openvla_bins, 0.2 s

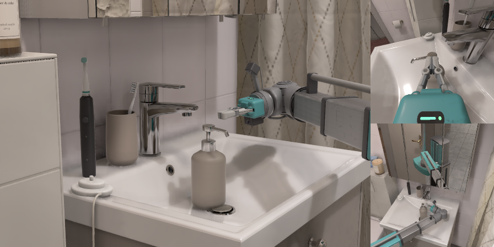R 89 -20 1305, -82 22 -53, -57 -16 81, 0. Camera 353, 0 -98 -20

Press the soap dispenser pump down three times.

125 129 126 128 128 128 1
